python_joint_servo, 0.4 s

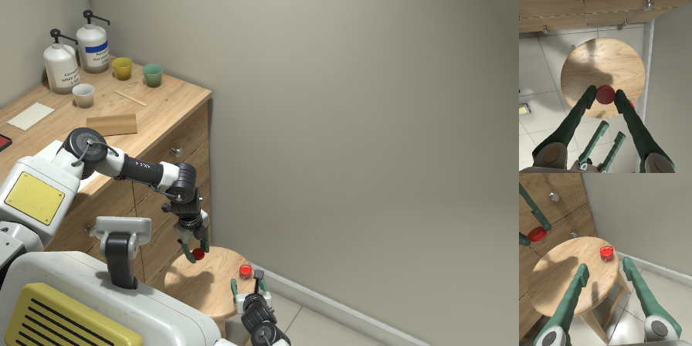R joints 71 13 -56 80 -4 -26 -145, 746 41 517, 70 54 -47, 61 -79 0, 70. L joints 139 18 -126 79 -52 5 47, 731 211 576, 15 -2 -99, 95 -27 15, 37. Torso joints 173. Camera -377 -593 2068, 67 36 -65, 50 -87 3
right.servo_j([1.232, 0.232, -0.985, 1.390, -0.065, -0.460, -2.535])
right.gripper.move(0.070)
left.servo_j([2.427, 0.322, -2.206, 1.377, -0.913, 0.093, 0.824])
left.gripper.move(0.037)
torso.move(0.173)

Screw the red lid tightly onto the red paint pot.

right.servo_j([1.284, 0.135, -1.003, 1.186, -0.029, -0.364, -2.556])
left.servo_j([2.426, 0.320, -2.206, 1.375, -0.914, 0.094, 0.824])
left.gripper.move(0.028)
